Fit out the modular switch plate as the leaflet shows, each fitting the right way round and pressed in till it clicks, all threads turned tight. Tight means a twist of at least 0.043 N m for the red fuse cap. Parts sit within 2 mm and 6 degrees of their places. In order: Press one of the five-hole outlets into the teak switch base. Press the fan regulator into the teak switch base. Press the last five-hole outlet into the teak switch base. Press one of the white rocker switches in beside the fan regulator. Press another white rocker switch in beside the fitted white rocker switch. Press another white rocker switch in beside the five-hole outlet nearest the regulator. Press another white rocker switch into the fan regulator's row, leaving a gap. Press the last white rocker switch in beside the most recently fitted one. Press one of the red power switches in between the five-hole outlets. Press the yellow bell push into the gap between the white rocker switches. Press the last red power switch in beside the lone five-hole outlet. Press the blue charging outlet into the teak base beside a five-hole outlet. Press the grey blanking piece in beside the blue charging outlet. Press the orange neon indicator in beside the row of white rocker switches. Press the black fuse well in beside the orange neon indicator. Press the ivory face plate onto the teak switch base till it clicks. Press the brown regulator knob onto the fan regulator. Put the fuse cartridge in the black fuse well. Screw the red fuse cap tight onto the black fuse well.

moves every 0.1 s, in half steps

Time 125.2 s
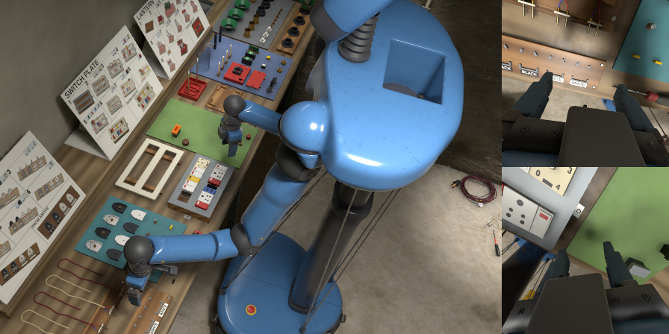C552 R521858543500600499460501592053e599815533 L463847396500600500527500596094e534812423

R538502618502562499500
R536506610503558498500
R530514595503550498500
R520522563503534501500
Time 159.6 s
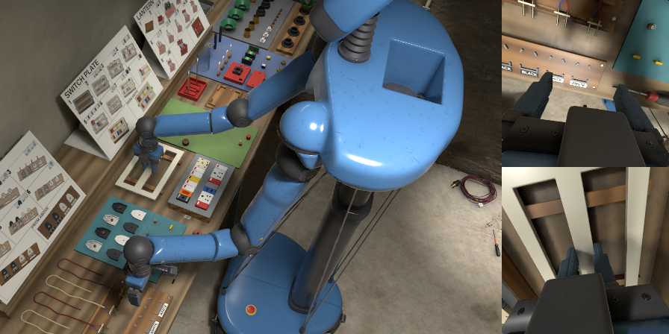C552 R450871523500600500406500534025e527793530 L463847396500600500527500596094e534812423

R500476500
R500464500
R502454499
R514450496
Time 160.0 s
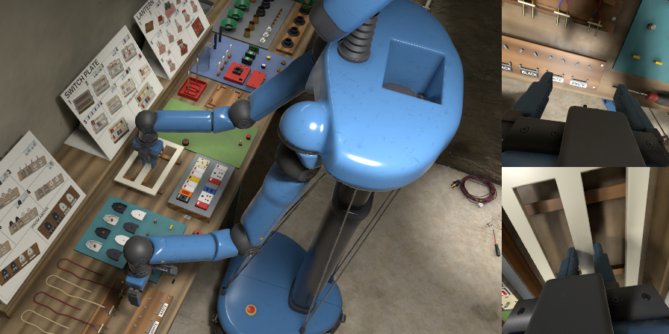C552 R450863523499600500406499534025e529795530 L463847396500600500527500596094e534812423

R536456489
R560472478
R581488471
R595498467
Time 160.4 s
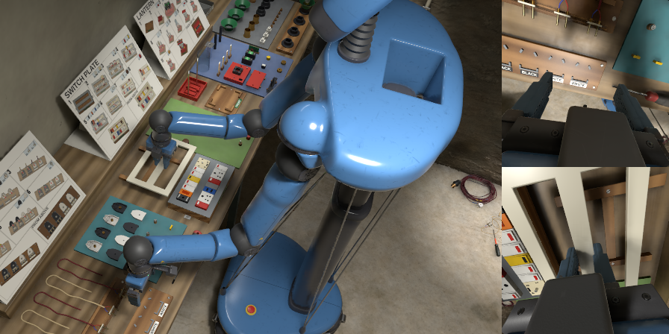C552 R461858519499600501406499534025e541803529 L463847396500600500527500596094e534812423

R599500465
R599500465
R600502466499500498500
R595504467
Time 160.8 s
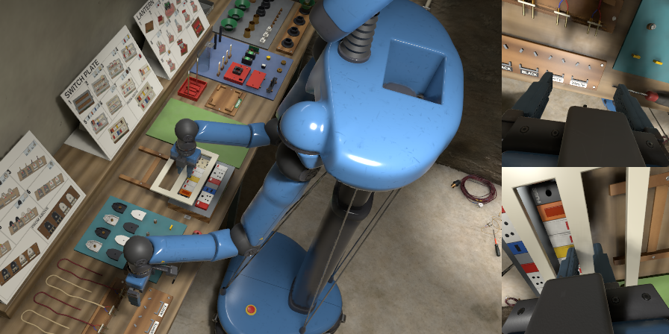C552 R483858511499600500406499534025e560812529 L463847396500600500527500596094e534812423

R587506470
R570508476
R545512485
R522512490
